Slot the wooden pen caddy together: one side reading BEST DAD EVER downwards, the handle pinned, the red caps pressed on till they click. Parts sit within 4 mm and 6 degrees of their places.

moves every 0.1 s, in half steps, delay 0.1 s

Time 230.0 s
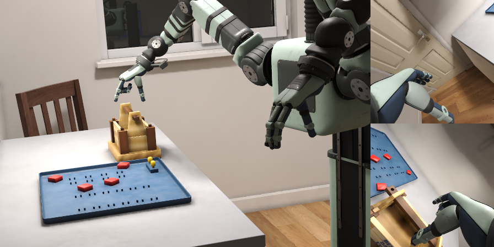C512 R449585759490599498405490469050t513496605i513580606m505536562r492534556e508505724 L546567526501600500587500550081t513510603i518411604m503411605r489410602e574489594

R506500405501506494500t500509500i500490500
R522516391501506494500t500509500i500490500
R536530391500506493500t500510500i500489500
R547542397500504493500t500509500i500495500
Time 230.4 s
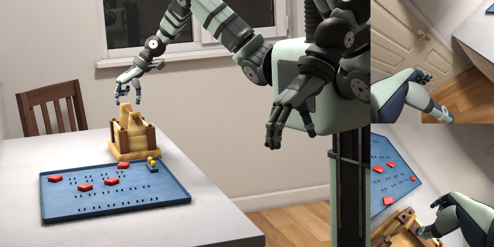C512 R451586737494600500404495473031t513508605i513567605m505536562r492534556e506499703 L546567526501600500587500550081t513510603i518411604m503411605r489410602e574489594

R552558408500504496500t500508500i500495500
R553570422500504496500t500499500i500496500r500500499
R544578440t500505499i501489498m500500499r500500498
R533578462499502497500t500502500i500498500m500500501r500500499e461540490
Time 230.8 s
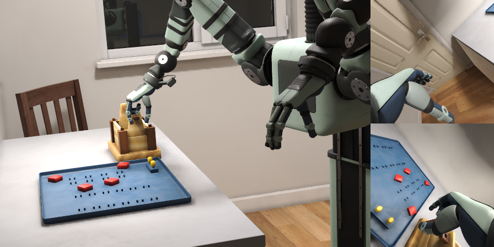C512 R462600718499600500403499476021t513515605i513560605m505536562r492534556e502502692 L546567526501600500587500550081t513510603i518411604m503411605r489410602e574489594

R520570479t500504499i500498499m500501500e461544502
R511560490t500502500i499504501m500500501r500500501e465542511
R507540497
R503524499
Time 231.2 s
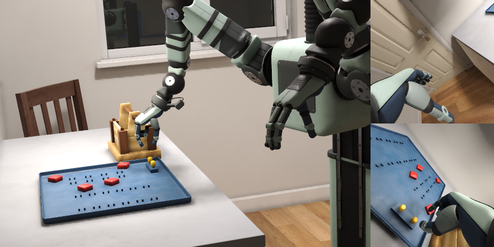C512 R466615713500600500403500477016t513519604i513558605m505537562r492534555e495510694 L546567526501600500587500550081t513510603i518411604m503411605r489410602e574489594

R503510499
hold
hold
R499506502
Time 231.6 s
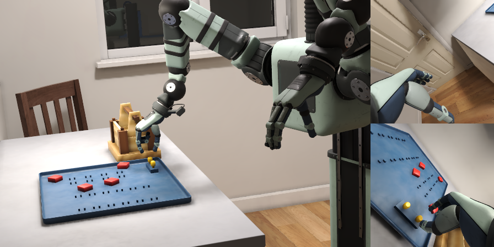C512 R466617713500600500403500476016t513519605i513559606m505536563r492534555e494511695 L546567526501600500587500550081t513510603i518411604m503411605r489410602e574489594

R499514502
R503522502
R506526501501498498500
R504526500
